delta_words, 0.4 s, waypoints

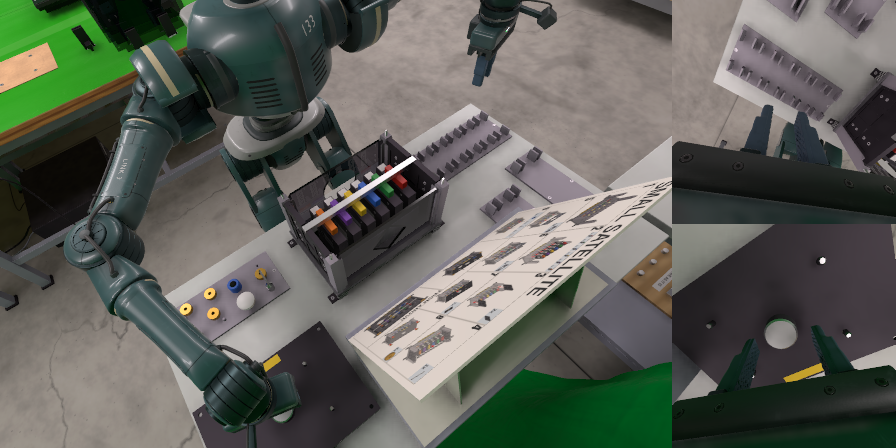R -183 696 63, 0 100 0, -94 0 -34, 62. L 257 526 686, 0 100 0, -60 0 -80, 27. Base. Camera 763, -9 84 53, 99 11 0

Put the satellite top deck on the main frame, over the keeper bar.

R right 4 down 27 L right 0
